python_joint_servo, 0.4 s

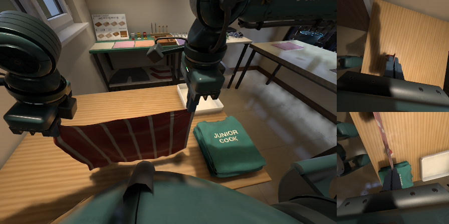R joints 125 39 -96 124 -63 88 -5, 324 -112 1100, 7 0 -100, 100 -2 7, 2. L joints 133 42 -113 131 109 -101 -12, 323 227 1076, 8 43 -90, 100 -3 7, 2. Torso joints 387. Base. Head -10 46. Camera 109 -14 1316, 68 -12 -72, -17 -99 0
right.servo_j([2.175, 0.680, -1.671, 2.172, -1.096, 1.539, -0.092])
right.gripper.move(0.002)
left.servo_j([2.316, 0.733, -1.968, 2.282, 1.911, -1.769, -0.208])
left.gripper.move(0.002)
torso.move(0.387)
base.move(0.000, 0.000, 0.000)
head.move(-0.173, 0.804)

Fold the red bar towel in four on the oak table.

right.servo_j([2.178, 0.681, -1.669, 2.177, -1.093, 1.539, -0.088])
right.gripper.move(0.001)
left.servo_j([2.319, 0.734, -1.966, 2.287, 1.915, -1.770, -0.204])
left.gripper.move(0.001)
base.move(-0.033, 0.000, 0.000)
